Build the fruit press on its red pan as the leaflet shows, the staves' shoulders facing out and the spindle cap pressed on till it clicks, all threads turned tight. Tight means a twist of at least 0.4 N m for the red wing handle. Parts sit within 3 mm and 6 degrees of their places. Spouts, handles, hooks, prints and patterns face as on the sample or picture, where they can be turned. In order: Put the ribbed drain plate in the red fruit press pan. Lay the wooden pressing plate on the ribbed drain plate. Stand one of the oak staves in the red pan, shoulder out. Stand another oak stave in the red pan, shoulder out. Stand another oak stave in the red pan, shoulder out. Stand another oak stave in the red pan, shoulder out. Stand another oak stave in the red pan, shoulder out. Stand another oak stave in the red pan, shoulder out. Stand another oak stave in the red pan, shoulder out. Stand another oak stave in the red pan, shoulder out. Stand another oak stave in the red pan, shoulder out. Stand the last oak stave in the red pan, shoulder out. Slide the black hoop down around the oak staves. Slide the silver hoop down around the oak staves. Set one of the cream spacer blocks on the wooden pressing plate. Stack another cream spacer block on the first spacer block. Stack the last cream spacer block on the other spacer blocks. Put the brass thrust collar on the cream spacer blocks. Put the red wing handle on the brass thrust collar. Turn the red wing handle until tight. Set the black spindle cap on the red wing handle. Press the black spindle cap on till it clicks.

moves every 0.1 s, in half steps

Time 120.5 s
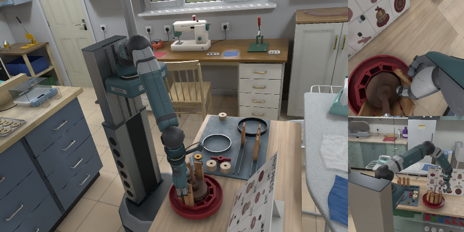C532 R487688430521580556472560425014t515537625i522564593m505568599e457570486

R523452506500508500500
R551468514500518500500
R576486523501530501500
R597498533501538501500
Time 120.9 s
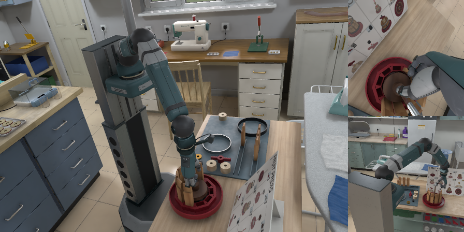C532 R497680433528580553462560430014t515537625i522564593m505568599e461566490

R609506542500542500500
R613508549500544500500
R611508553500546500500
R609508559500548500500
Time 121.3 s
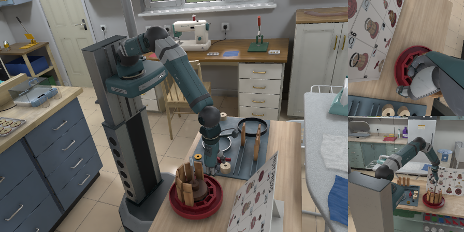C532 R524682444545580539439560448014t515537625i522564593m505568599e473567496

R604510563499548499500
R603510570499548499500
R599510577500550500500
R594508584500550500500
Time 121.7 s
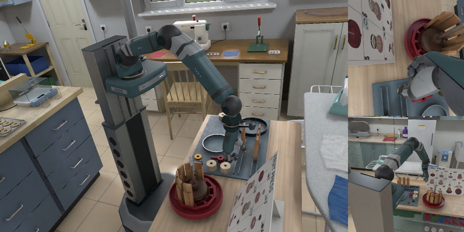C532 R547684459557580520425560473014t515537625i522564593m505568599e486569505

R590510588500550500500
R584510594500552500500
R577510598500552500500
R569510598500548500500
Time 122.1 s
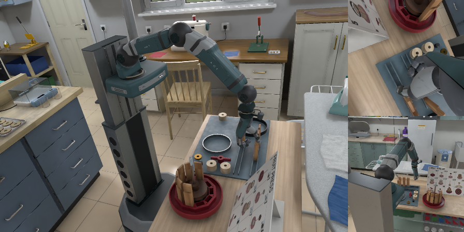C532 R565686479560580498420560502014t515537625i522564593m505568599e496572517

R557512595500544500500
R542514577500536500500
R527512552500524500500
R513508524500512500500
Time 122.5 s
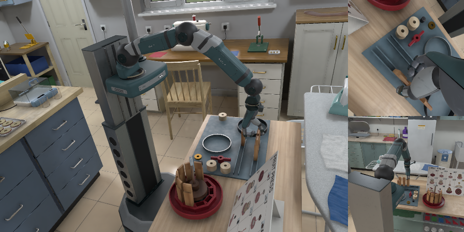C532 R573689493558580484423560521014t515537625i522564593m505568599e502574527

hold
hold
hold
R500514500
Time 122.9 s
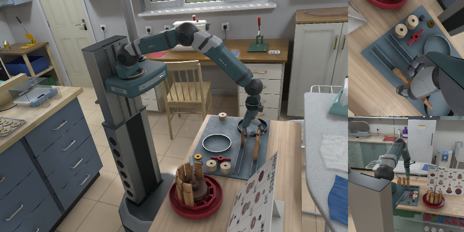C532 R573690493558580484423560521014t515537625i522564593m505568599e503575527

R500530500499498499500
R499542499
R499544499
R503538500500500500500
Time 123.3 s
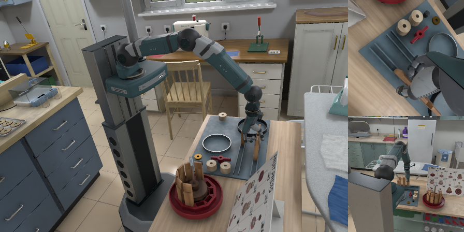C532 R573698493558580484423561521014t515537625i522564593m505568599e504580527

R507526499
R504512499
R500504500
hold
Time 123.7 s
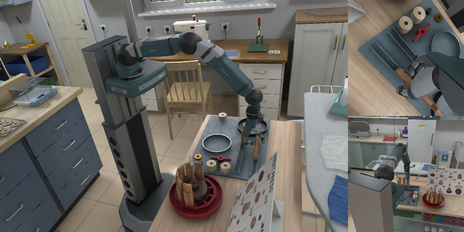C532 R574701492559580484423561521014t515537625i522564593m505568599e505584526

hold
Rt502515495
Rt503516494
Rt503516494
Rt503514493
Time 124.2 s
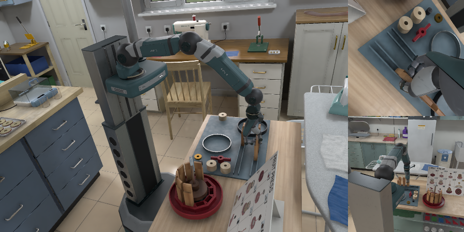C532 R574701493559580484423561521000t518551620i522564593m505568599e505584526

Rt503514492
Rt503513492
Rt500512493
Ri500499501
hold
Rt500512493
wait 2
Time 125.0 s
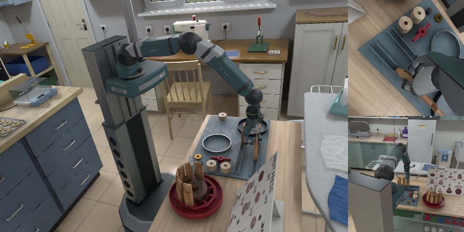C532 R574701493559580484423561521000t518554618i523566593m505569599e505584526

R500492500
R500482500
R500472497
R496468493500496500500
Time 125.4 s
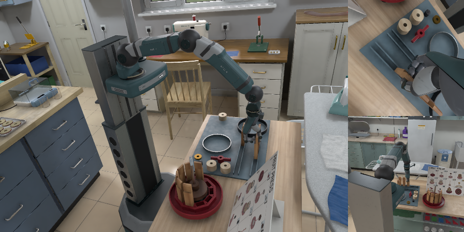C532 R574697492559579484423561520000t518555618i523566593m505570599e504582527

R487458473500480500500
R479452448500462500500t506511494
R465444422501446501500
R451440408500432503500
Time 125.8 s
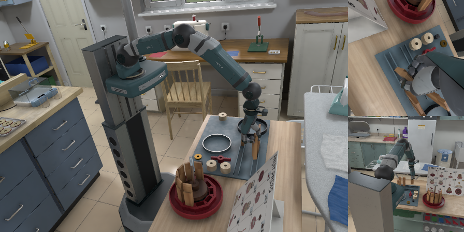C532 R568686480560580503420560496000t520555618i523566593m505569599e500574521

R440438405500426500500t505510494m500499500
R434438408500426500500
R428440413500428500500t504510494
R425446422500430500500
